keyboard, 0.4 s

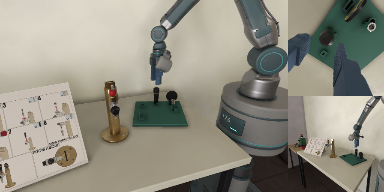R 70 339 877, -1 100 -2, 36 -1 -93, 46. Base. Camera 497, -1 43 90, 100 2 0

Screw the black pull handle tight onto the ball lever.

> d2 f13 w3
